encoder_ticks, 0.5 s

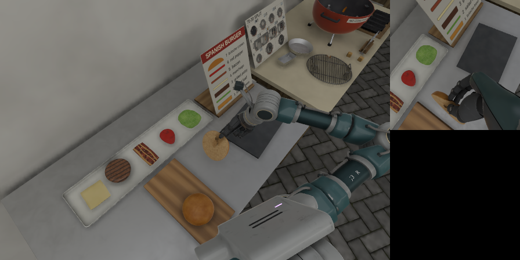R joints 51 105 -46 130 97 -68 116, 386 -308 175, 22 69 -69, 26 -73 -64, 5, tips 15 36 125, 23 56 125, 6 55 125, -10 40 64, -21 39 58. Torso joints 679. Base. Camera 127 94 878, 40 -40 -83, -66 -75 4
2632,3246,1522,3529,3153,1272,3367,5,15,36,125,23,56,125,6,55,125,-10,40,64,-21,39,58,679,0,0,2048

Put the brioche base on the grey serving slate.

2634,3356,1419,3372,3224,1335,3275,3,15,38,124,23,56,125,7,54,124,-10,40,65,-21,39,57,678,0,0,2048
